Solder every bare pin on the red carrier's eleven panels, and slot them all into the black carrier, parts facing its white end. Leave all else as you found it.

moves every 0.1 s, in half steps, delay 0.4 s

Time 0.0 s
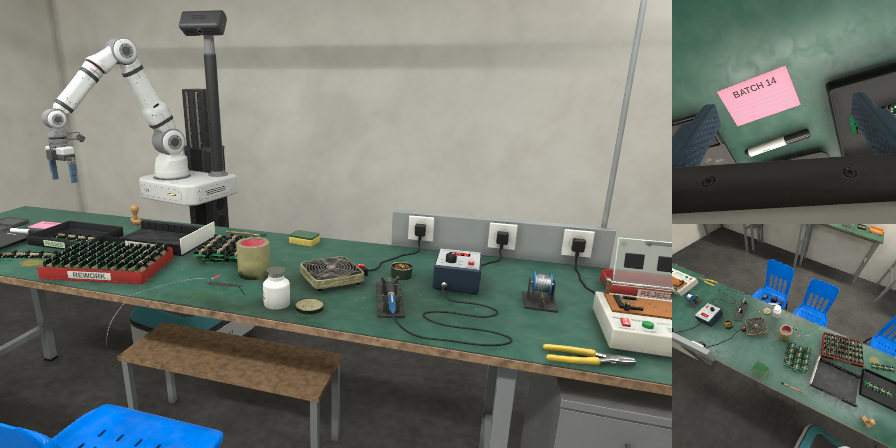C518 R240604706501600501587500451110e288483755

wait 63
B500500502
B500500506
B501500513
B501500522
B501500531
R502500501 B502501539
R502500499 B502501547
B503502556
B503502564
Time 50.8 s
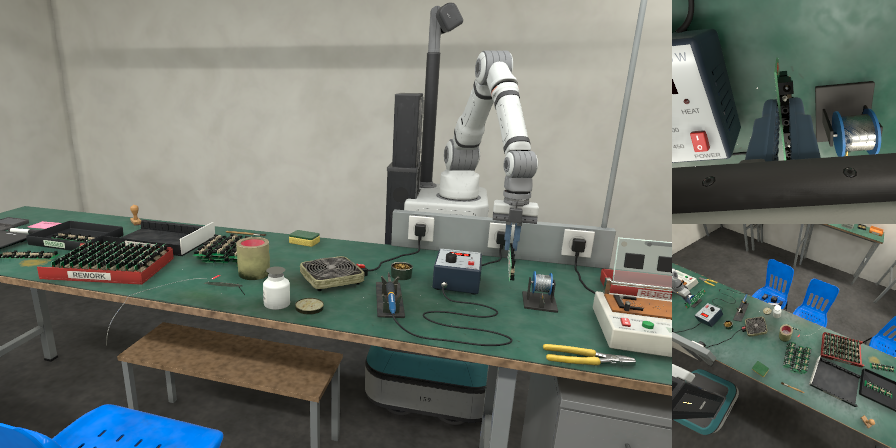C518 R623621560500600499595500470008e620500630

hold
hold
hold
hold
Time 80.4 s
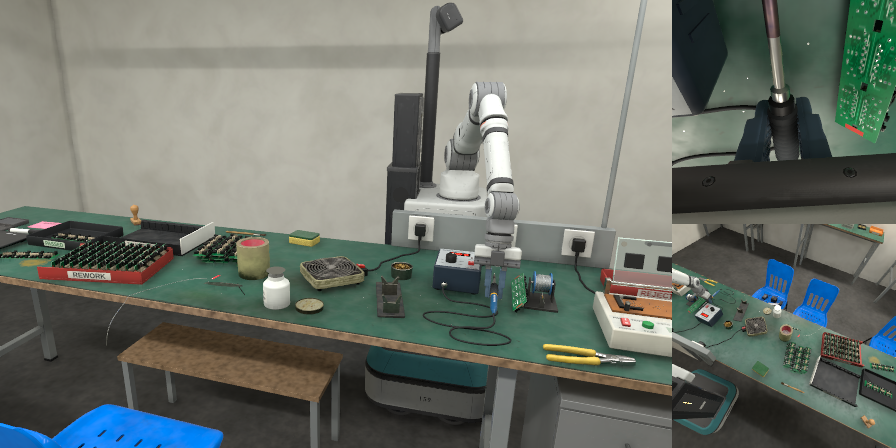C518 R604642533494598480595499470019e612521613

hold
hold
hold
hold
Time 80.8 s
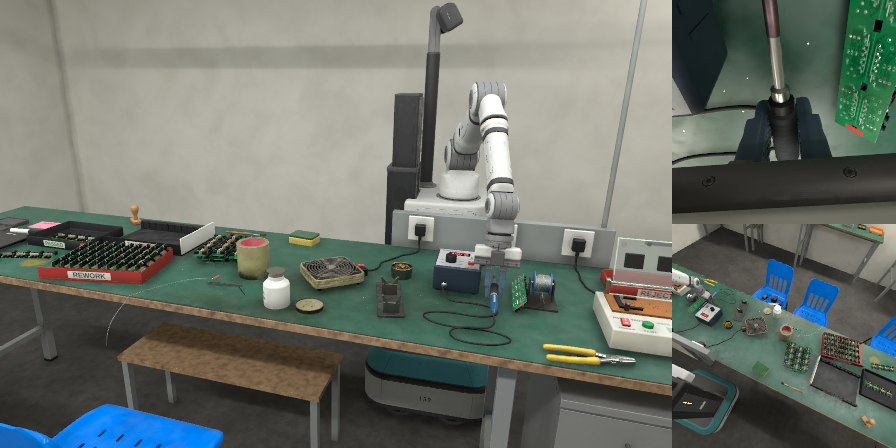C518 R604642533494598480595499470019e612521613

hold
hold
hold
hold
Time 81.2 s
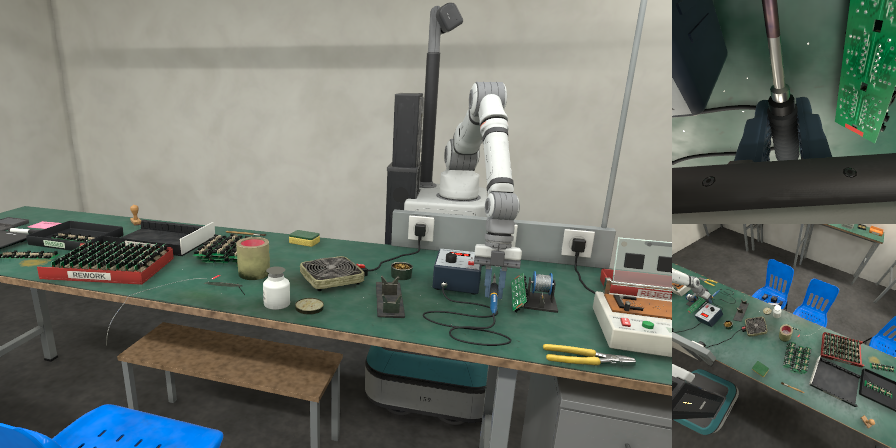C518 R604642533494598480595499470019e612521613

hold
hold
hold
hold
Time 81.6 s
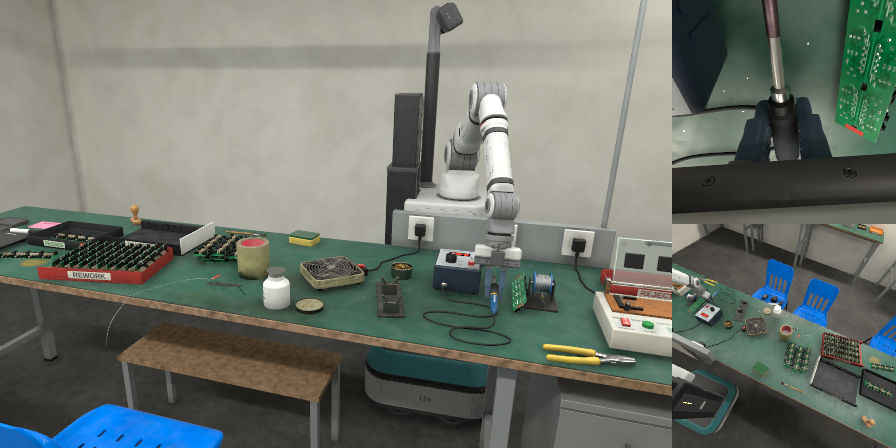C518 R604642533494598480595499470019e612521613

hold
hold
R496490478497510503500
R491480456492524506500
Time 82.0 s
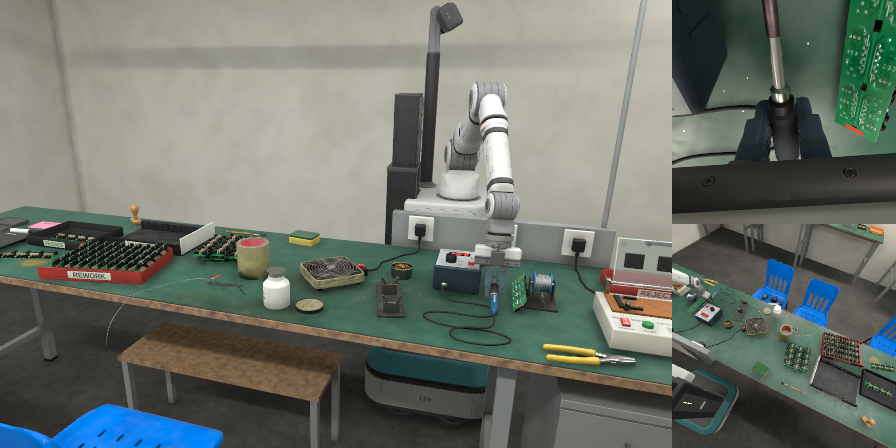C518 R604642533494598480595499470019e612521613

R488476445490530508500
R487476442488532507500
R487474440488532507500
R489474441488532507500
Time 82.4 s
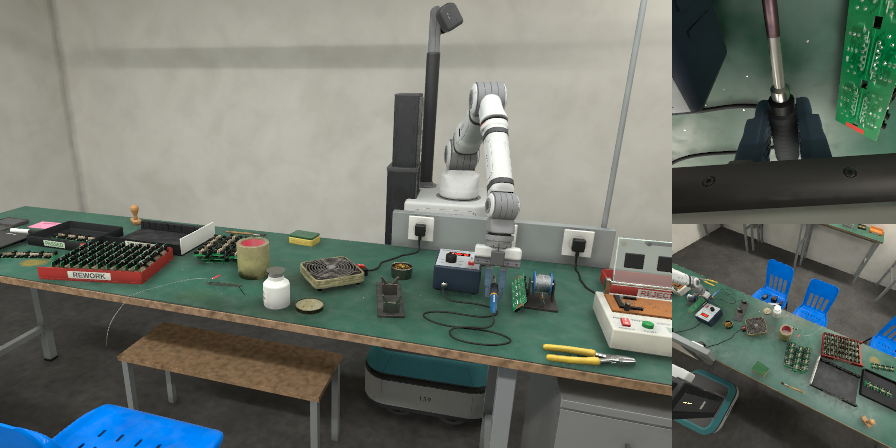C518 R604641531493598479595500467019e612522612

R493480448488532507500
R498482454490532508500
R506488464492532508500
R514494471492532506500
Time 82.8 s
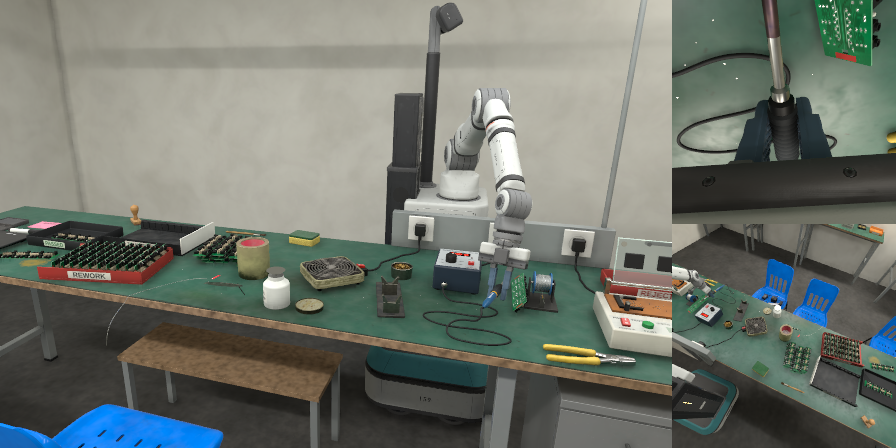C518 R601636519483595475584501446019e614526610

R522498479492534506500
R525502484494532507500
R524510490496524507500
R516516494497516503500
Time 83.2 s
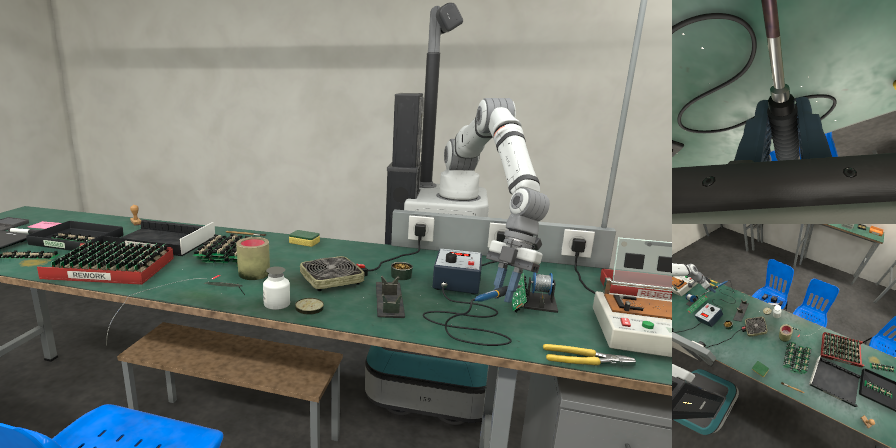C518 R601632509471592473569501428019e618533606

R509516496
R502512499
R500508500
hold
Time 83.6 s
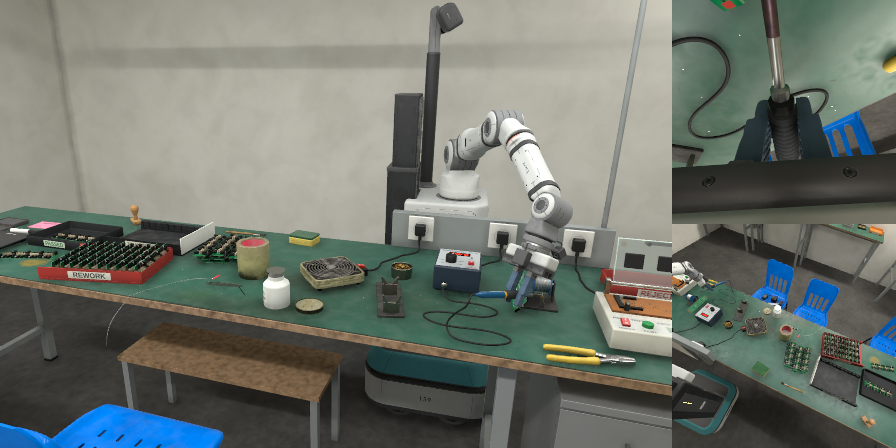C518 R606633505461589477551500414019e623541603

hold
hold
hold
hold
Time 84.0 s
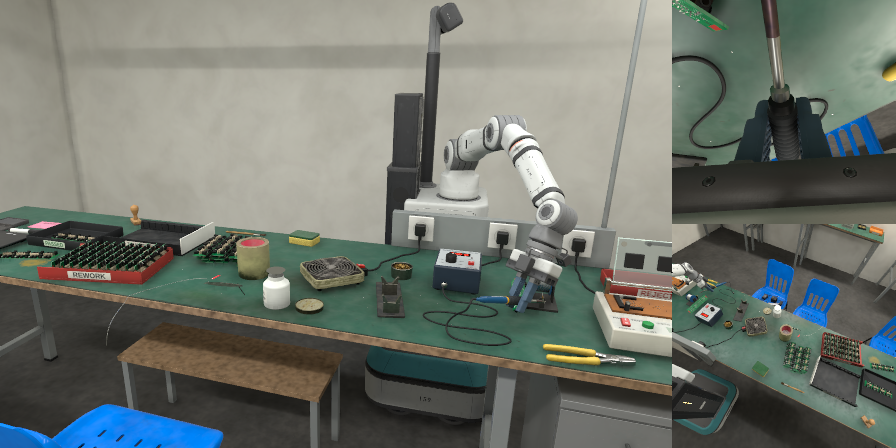C518 R607636505460589478549500413019e624544602

hold
hold
hold
hold
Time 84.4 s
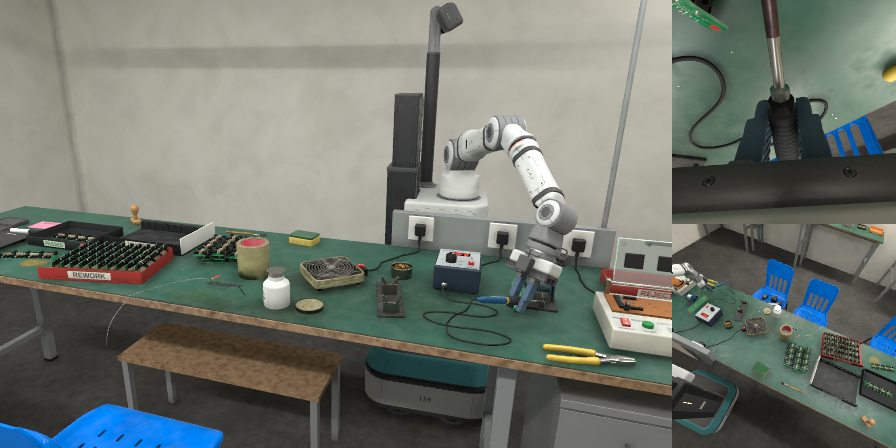C518 R607636505461589478549500413019e624544602

hold
hold
hold
hold
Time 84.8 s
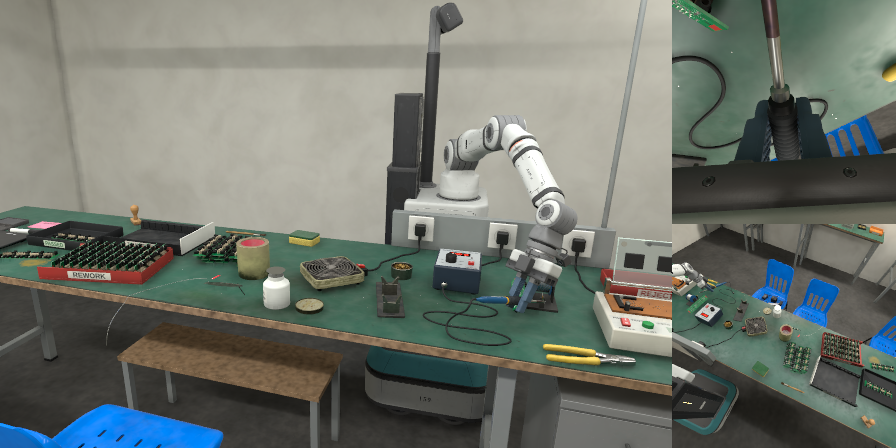C518 R607636505461589478549500413019e624544602

hold
hold
hold
hold
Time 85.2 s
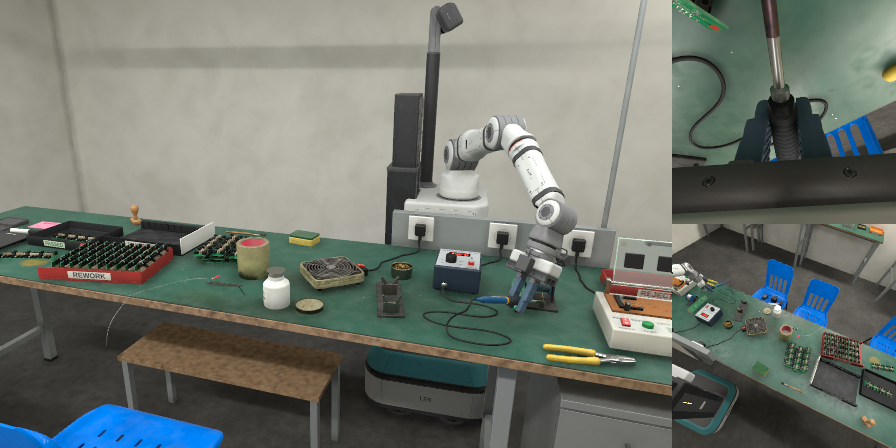C518 R607636505461589478549500413019e624544602

hold
hold
hold
hold
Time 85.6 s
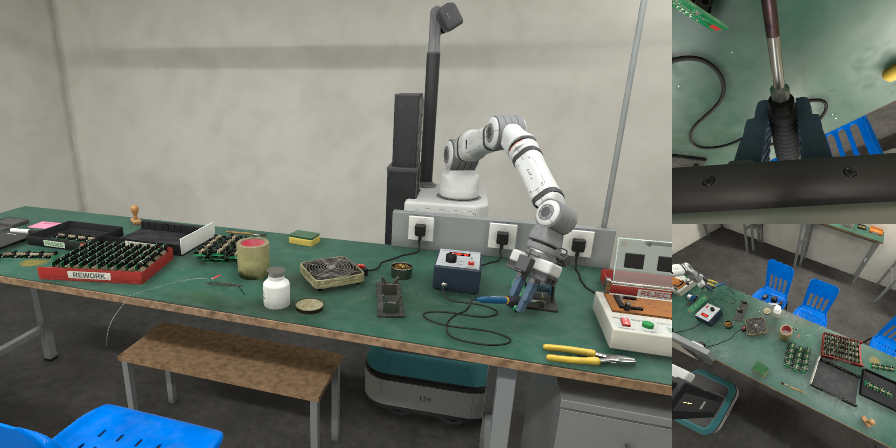C518 R607636505461589478549500413019e624544602

hold
hold
R491482493499486502500
R482466491499470502500
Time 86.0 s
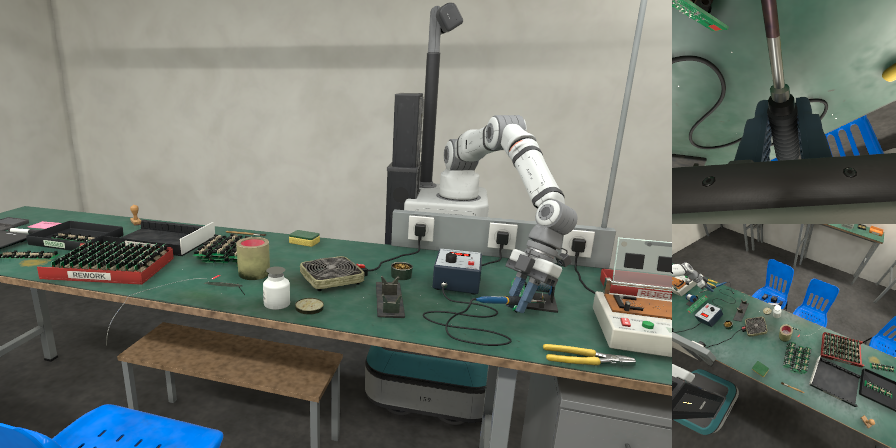C518 R607636505461589478549500413019e624544602

R470474512500462500500
R468498541500462500500
R480524565500464500500
R499542572500466500500
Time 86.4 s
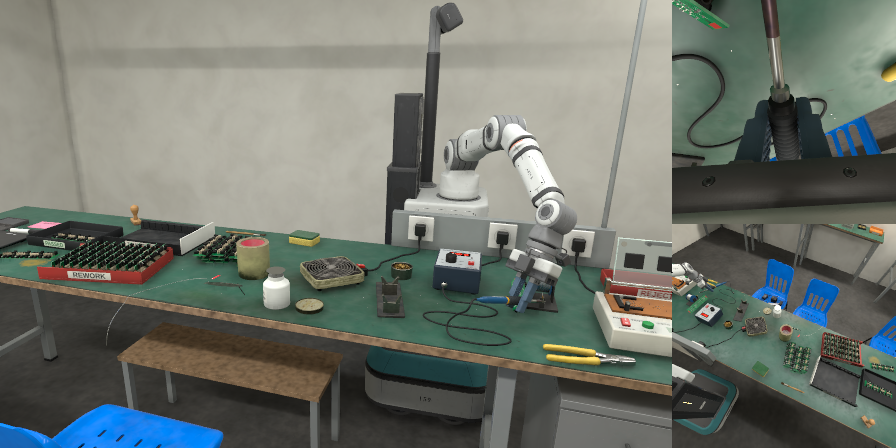C518 R607635504461589476552500415019e624543602

R508542546502478501500
R511530511
R512520495
R507512496
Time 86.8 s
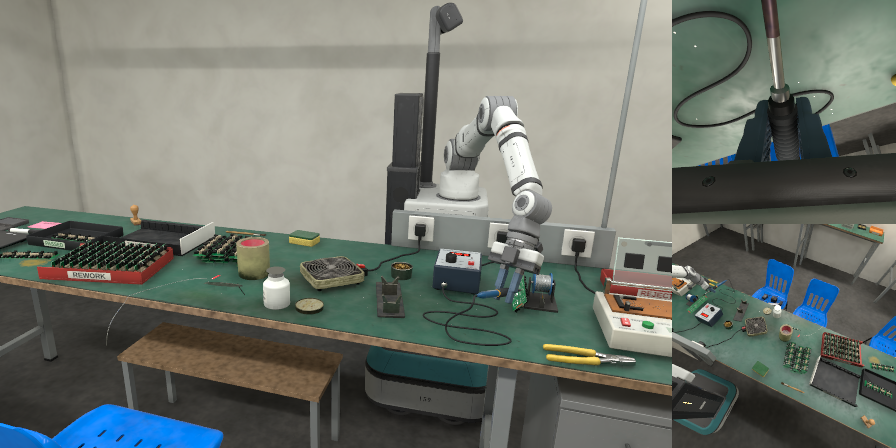C518 R601634511469589466574499432019e618529608

R502506499
R500502500498500499500
hold
hold
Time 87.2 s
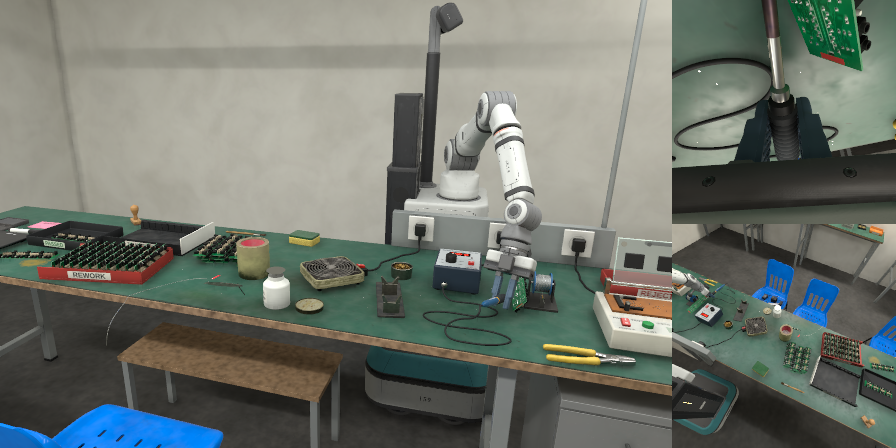C518 R603641516472589464580500440019e618528609

hold
hold
hold
hold
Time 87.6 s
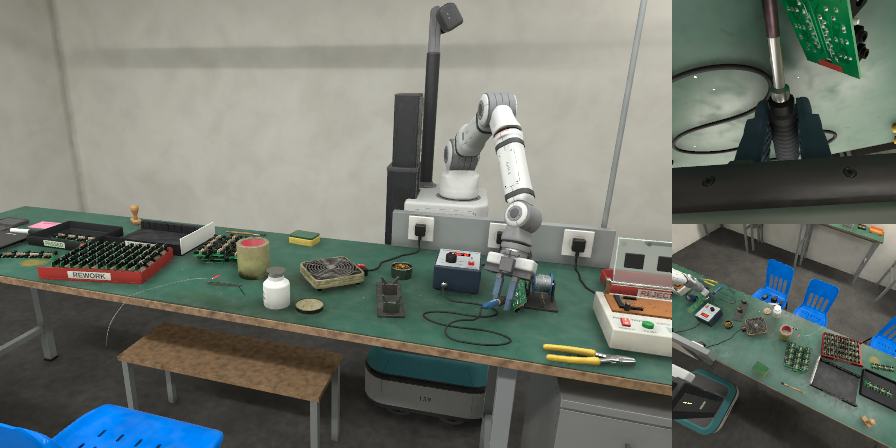C518 R603642517473589463580500440019e618529608

hold
hold
hold
hold
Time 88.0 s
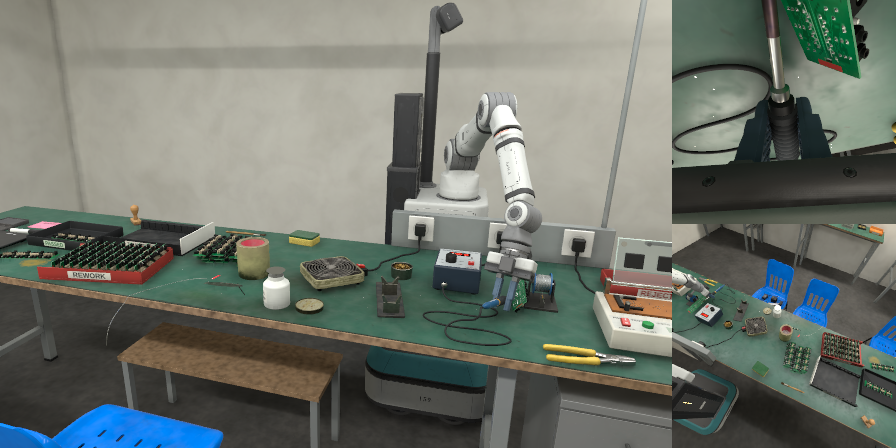C518 R603642516473589463580500440019e618529608

hold
hold
hold
hold
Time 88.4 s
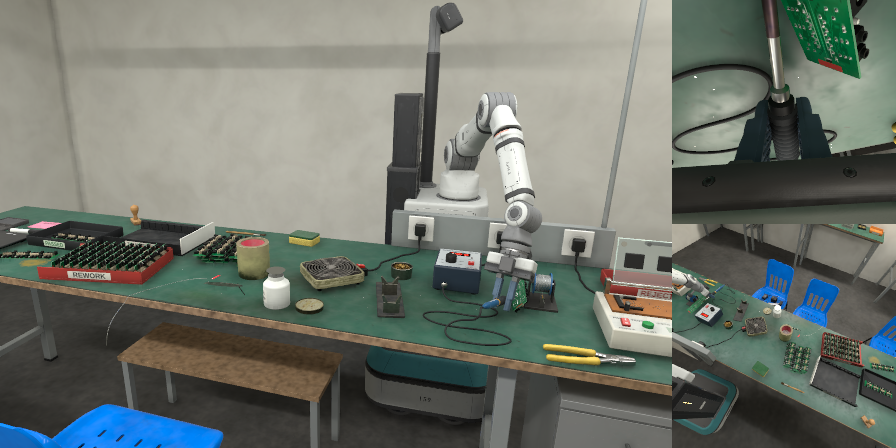C518 R603642516473589463580500440019e618529608

hold
hold
hold
hold
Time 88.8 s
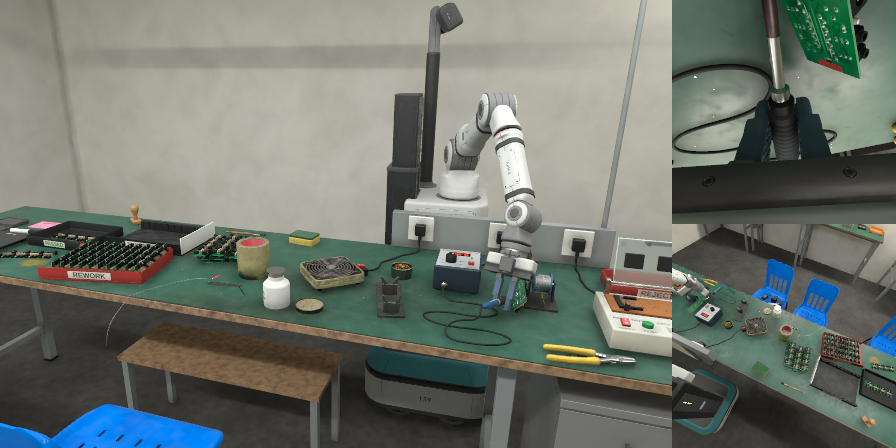C518 R603642516473589463580500440019e618529608

hold
hold
hold
hold
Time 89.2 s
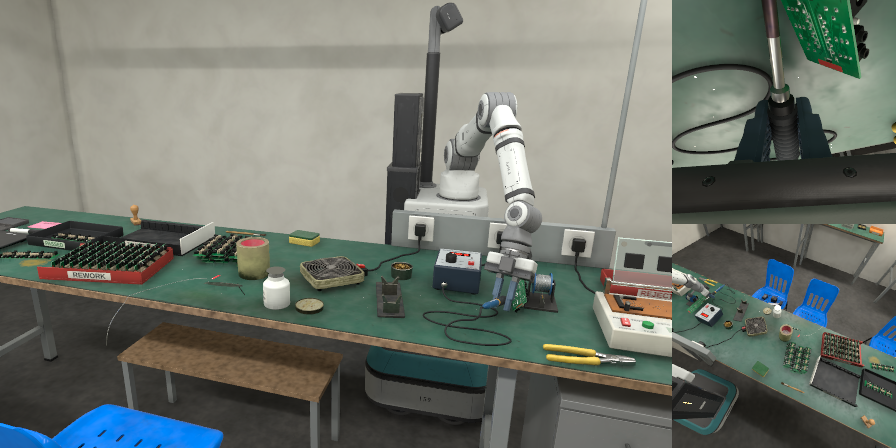C518 R603642516473589463580500440019e618529608

hold
hold
hold
hold
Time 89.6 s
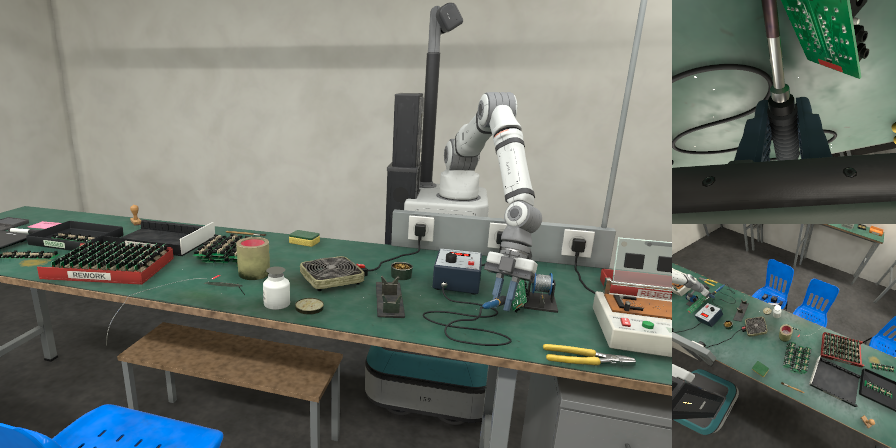C518 R603642516473589463580500440019e618529608

hold
R500496500
R495486509502496499500
R490478520507490498500
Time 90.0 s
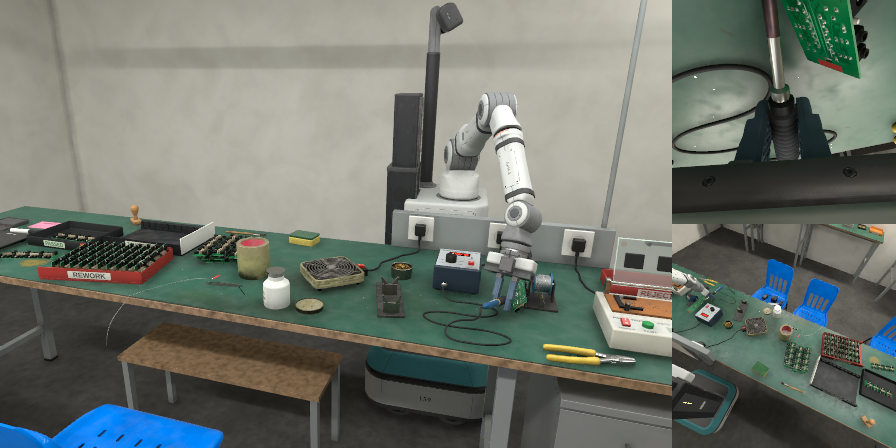C518 R603642516473589463580500440019e618529608

R493486533512482495500
R503502540517476490500
R508510546522472489500
R508510546521472491500
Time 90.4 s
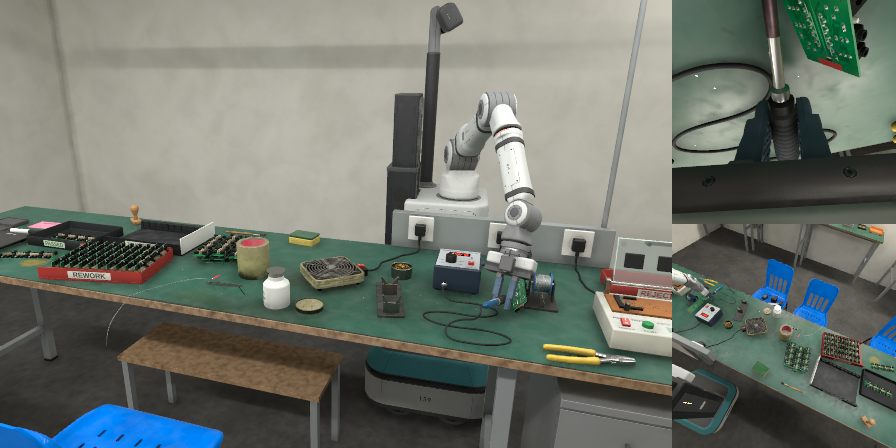C518 R603641517473589464581500441019e618528609

R509508542519472491500
R508508538517476490500
R504504522510486494500
R502500509502494499500
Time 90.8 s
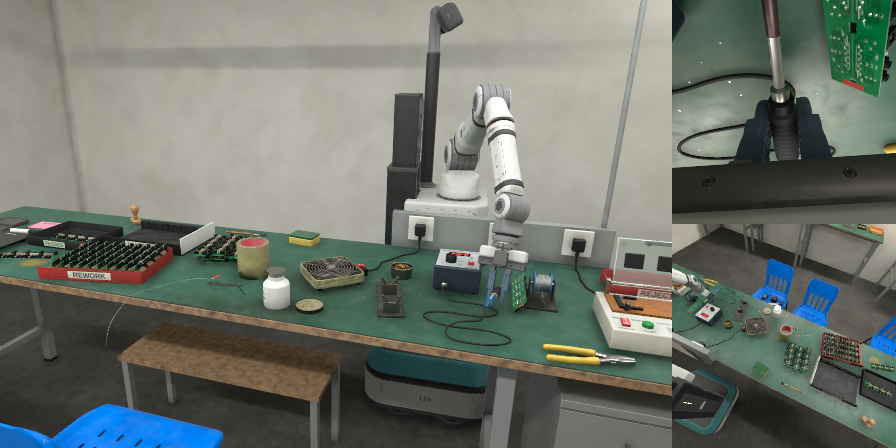C518 R603640525484594471589501455019e615523612

hold
hold
hold
hold
